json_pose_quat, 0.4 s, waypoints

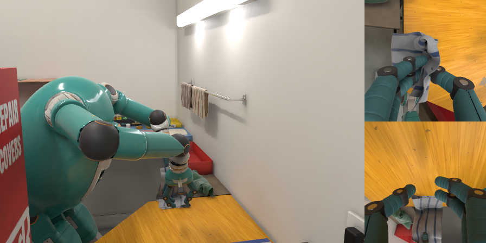R 419 -190 799, 1 39 -92, -98 -16 -8, 28, tips 0 -23 145, 12 22 146, -12 22 147. L 390 50 818, 29 -34 -89, 20 -89 41, 0, tips 0 6 146, 12 -4 146, -12 -5 148. Base. Camera 450 -1302 1276, -2 98 -18, 100 2 0
{"right": {"position": [0.419, -0.190, 0.799], "rotation": [0.155, -0.750, 0.631, 0.124], "gripper": 0.028, "thumb": [0.000, -0.023, 0.145], "index": [0.012, 0.022, 0.146], "middle": [-0.012, 0.022, 0.147]}, "left": {"position": [0.390, 0.050, 0.818], "rotation": [0.194, 0.964, 0.129, 0.127], "gripper": 0.000, "thumb": [0.000, 0.006, 0.146], "index": [0.012, -0.004, 0.146], "middle": [-0.012, -0.005, 0.148]}, "base": [0.000, 0.000, 0.000]}

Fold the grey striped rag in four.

{"right": {"index": [0.012, 0.023, 0.146]}, "left": {"position": [0.390, 0.039, 0.810], "rotation": [0.129, 0.976, 0.123, 0.122], "gripper": 0.001, "thumb": [0.000, -0.016, 0.134], "index": [0.012, 0.010, 0.139], "middle": [-0.012, 0.014, 0.138]}}
